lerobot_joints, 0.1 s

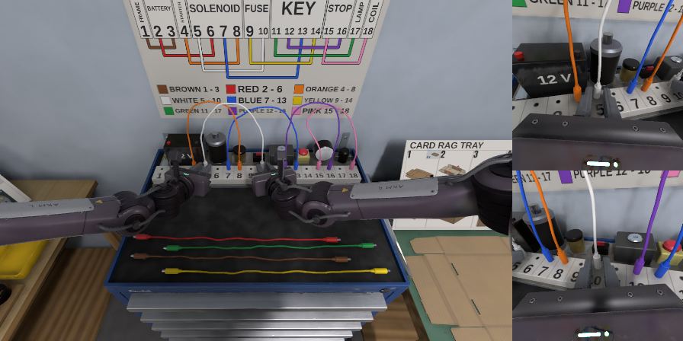R joints 83 27 -121 91 10 -47 -77, 664 -21 54, 89 25 -38, 27 -96 0, 18. L joints 80 49 -120 97 17 -34 -89, 663 157 55, 90 -24 -38, -26 -97 0, 18. Torso joints 833. Base. Head 0 46. Camera 140 1 585, 69 0 -72, 0 -100 0
{"right_j1.pos": 82.6, "right_j2.pos": 27.3, "right_j3.pos": -120.8, "right_j4.pos": 91.4, "right_j5.pos": 9.7, "right_j6.pos": -47.3, "right_j7.pos": -76.8, "right_grip.pos": 16, "left_j1.pos": 80.4, "left_j2.pos": 48.5, "left_j3.pos": -119.6, "left_j4.pos": 97.5, "left_j5.pos": 16.8, "left_j6.pos": -33.8, "left_j7.pos": -88.7, "left_grip.pos": 16, "t1.pos": 832.9, "forward.pos": 0.0, "left.pos": 0.0, "turn_left.pos": 0.0, "pan.pos": 0.1, "tilt.pos": 45.7}

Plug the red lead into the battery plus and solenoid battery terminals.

{"right_j1.pos": 84.8, "right_j2.pos": 31.1, "right_j3.pos": -120.0, "right_j4.pos": 97.7, "right_j5.pos": 5.5, "right_j6.pos": -48.1, "right_j7.pos": -77.4, "right_grip.pos": 16, "left_j1.pos": 84.8, "left_j2.pos": 52.5, "left_j3.pos": -122.0, "left_j4.pos": 103.3, "left_j5.pos": 13.3, "left_j6.pos": -34.1, "left_j7.pos": -89.0, "left_grip.pos": 16, "t1.pos": 830.6, "forward.pos": 0.0, "left.pos": 0.0, "turn_left.pos": 0.0, "pan.pos": 0.2, "tilt.pos": 45.7}
